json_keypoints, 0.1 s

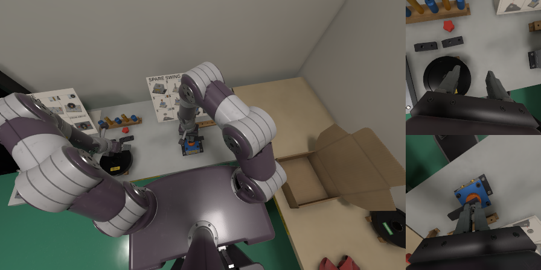R 381 -21 145, 0 -1 -100, 32 95 -1, 12. L 395 335 172, 36 -14 -92, -35 -94 1, 60. Base. Camera 5 -11 904, 45 -9 -89, -20 -98 0
{"right": {"points": [381.8, -20.4, 265.1, 376.2, -36.3, 145.2, 386.3, -6.0, 144.9]}, "left": {"points": [351.7, 351.5, 282.8, 380.6, 297.0, 172.4, 408.9, 372.3, 171.9]}, "base": [0.0, 0.0, 0.000]}

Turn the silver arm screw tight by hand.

{"right": {"points": [381.4, -21.1, 265.3, 377.5, -30.1, 145.3, 386.3, -12.2, 145.3]}, "left": {"points": [351.6, 351.7, 282.8, 380.5, 297.2, 172.3, 408.8, 372.5, 171.9]}, "base": [0.0, -0.2, 0.000]}
